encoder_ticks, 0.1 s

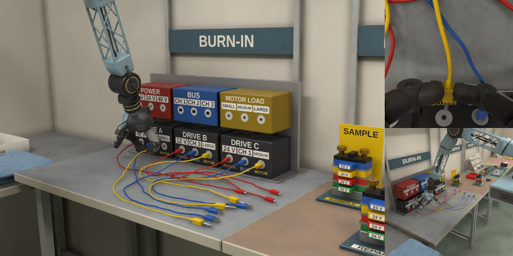R joints -8 67 5 92 5 -1 -95, 829 179 898, 36 14 -92, -18 98 7, 8, tips 0 -17 157, 30 127 155, 0 14 159, -30 126 156. Torso joints 772. Camera -127 -1266 1330, 62 76 -20, 77 -63 -3
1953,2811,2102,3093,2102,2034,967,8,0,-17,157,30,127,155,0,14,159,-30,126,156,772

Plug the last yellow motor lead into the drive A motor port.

1948,2819,2096,3075,2102,2041,970,0,0,-10,153,30,127,155,0,2,152,-30,126,156,772
